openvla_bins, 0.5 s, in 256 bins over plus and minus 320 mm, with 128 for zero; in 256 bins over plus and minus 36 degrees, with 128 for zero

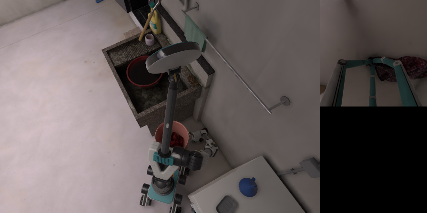R 408 397 2234, 10 36 93, 93 -37 4, 3, tips 0 -12 195, 7 -1 198, -5 -2 199. Base. Camera 2230, -9 -42 -90

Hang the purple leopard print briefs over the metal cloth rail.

127 121 115 130 128 128 95 128 128 128 128 128 128 128 128 128 128 128 128
